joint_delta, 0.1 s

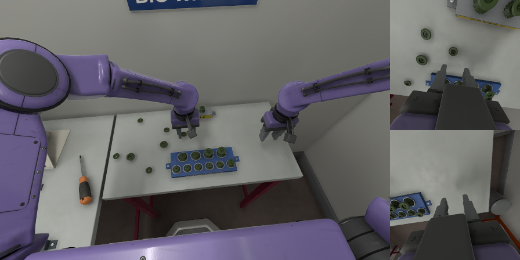R joints 151 29 1 121 -35 -42 36, 423 -311 92, 0 0 -100, 1 -100 0, 38. L joints 120 -3 41 88 -30 -57 75, 483 -10 62, 0 -1 -100, 0 -100 1, 41. Torso joints 733. Base. Head -6 57. Camera 121 -7 636, 55 -5 -84, -10 -99 0

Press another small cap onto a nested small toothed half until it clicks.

R500500499500500500500500 L448500487426497484463500 B500500500 E500500
